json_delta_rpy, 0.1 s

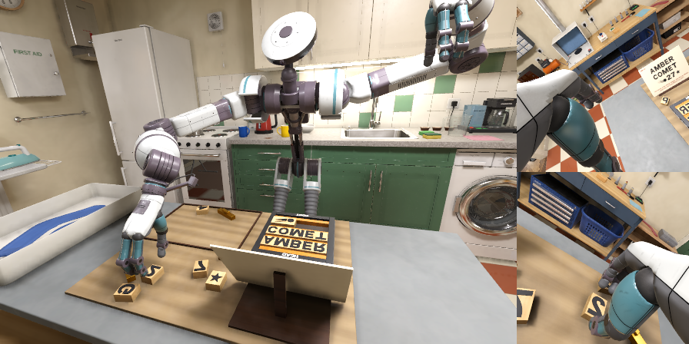R 886 -219 885, 3 0 -100, 100 -2 3, 53, tips 21 21 153, 30 95 155, 6 95 155. L 535 450 1346, 0 0 -100, -100 0 0, 119, tips 21 14 152, 30 -130 154, 6 -130 154. Base. Camera 1287 231 1288, -90 -31 -32, -31 95 -5

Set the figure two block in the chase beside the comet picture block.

{"right": {"position": {"x": 0.7, "y": -0.1, "z": -5.1}, "rotation": {"roll": 0.1, "pitch": 0.5, "yaw": 0.0}}}
